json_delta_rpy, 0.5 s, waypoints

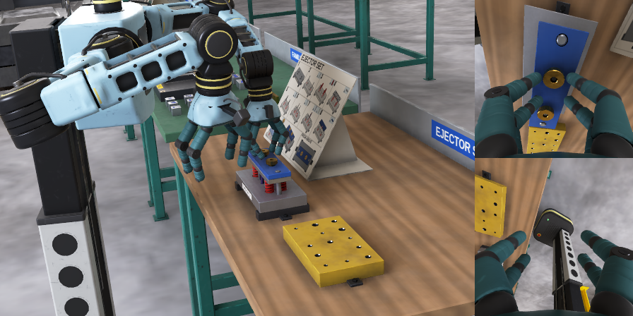R 245 -435 1117, -7 12 -99, -86 -52 0, 70, tips 19 -44 131, 19 43 131, -19 43 131, -19 -43 131. L 385 86 946, 3 -7 -100, 94 34 0, 31, tips 19 24 131, 19 -24 131, -19 -23 131, -19 23 131. Base. Camera 227 -1545 1521, 5 94 -34, 99 -8 -8

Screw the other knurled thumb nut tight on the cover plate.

{"right": {"position": {"x": 0.1, "y": 0.0, "z": -0.1}, "rotation": {"roll": -0.1, "pitch": 0.0, "yaw": 0.0}, "thumb": {"thumb_x": 0.0, "thumb_y": -0.1, "thumb_z": 0.0}, "index": {"index_x": 0.0, "index_y": 0.1, "index_z": 0.0}, "middle": {"middle_x": 0.0, "middle_y": 0.1, "middle_z": 0.0}, "ring": {"ring_x": 0.0, "ring_y": -0.6, "ring_z": -0.1}}, "left": {"position": {"x": 11.4, "y": 13.7, "z": 0.2}, "rotation": {"roll": -0.1, "pitch": -0.5, "yaw": 61.8}, "grip": 0.19, "thumb": {"thumb_x": 0.0, "thumb_y": -6.0, "thumb_z": 0.0}, "index": {"index_x": 0.0, "index_y": 5.0, "index_z": 0.0}, "middle": {"middle_x": 0.0, "middle_y": 5.0, "middle_z": 0.0}, "ring": {"ring_x": 0.0, "ring_y": -4.0, "ring_z": 0.0}}, "base": {"forward": 0.1, "left": -0.1, "turn_left": 0.0}}
